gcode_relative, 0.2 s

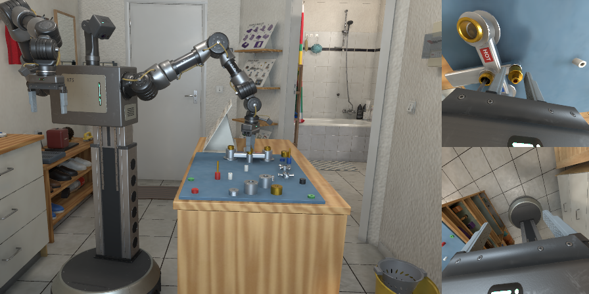R 453 61 1144, 0 0 -100, 0 -100 0, 110. L -63 734 941, 0 0 -100, 97 -25 0, 39. Base. Camera 1558 906 1292, -96 -19 -21, -20 98 3

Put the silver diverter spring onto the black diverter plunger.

T2 G91 G1 X4.2 Y2.0 Z26.0 A0.0 B0.0 C0.0 S32.8
